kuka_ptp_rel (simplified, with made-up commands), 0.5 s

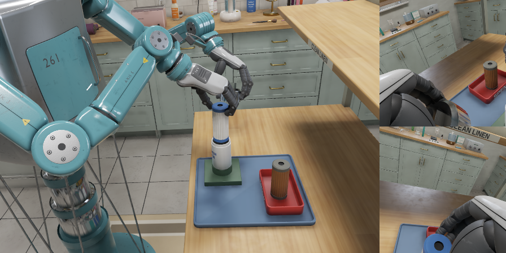R joints 46 5 -56 103 8 -91 83, 486 57 1023, 10 39 -92, 97 -24 0, 34, tips 15 23 124, 21 72 125, 3 71 125. L joints 26 38 -23 112 44 -69 39, 493 190 991, -1 -40 -92, -100 4 0, 50, tips 15 -14 124, 21 -78 125, 4 -79 126. Torso joints 395. Base. Camera 621 -611 1378, -26 82 -51, 96 26 -9

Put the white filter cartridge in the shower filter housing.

R: PTP_REL {A1 -0.81, A2 0.18, A3 -0.42, A4 -0.85, A5 -0.67, A6 1.47, A7 0.17}
R: GRIP(18.9)
L: GRIP(35.2)
